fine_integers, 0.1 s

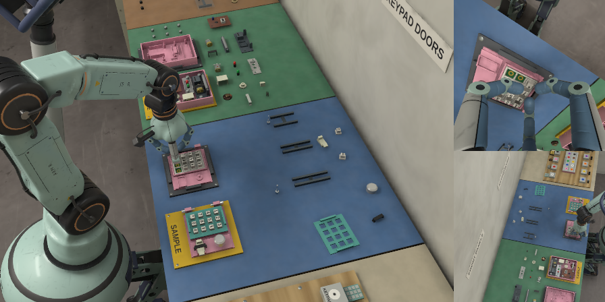R 232 127 39, 1 1 -100, 0 100 1, 21, tips 0 -19 132, 16 9 133, -16 9 133. Base. Camera 239 -706 936, 10 66 -74, 97 -22 -6
23209,12711,3861,33,31315,232,2066,0,-1860,13249,1612,882,13260,-1569,885,13266,0,0,0

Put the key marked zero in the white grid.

23819,12641,5145,104,31319,228,2187,0,-1921,13246,1696,918,13264,-1652,950,13273,-15,24,0
